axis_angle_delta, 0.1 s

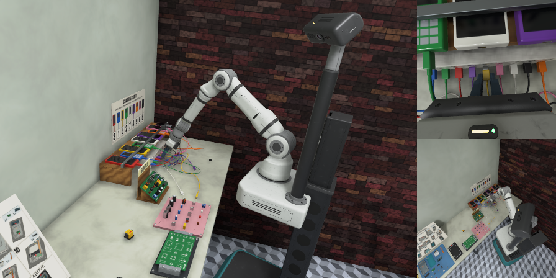R 709 -8 834, 43 14 -89, 32 -95 1, 15. Base. Camera -156 1207 1549, 40 -84 -37, -87 -47 12

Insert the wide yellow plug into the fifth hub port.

position: 0.7 0.3 0.1; rotation: 0.13 -0.86 -0.49 0.1; gripper: 0.0
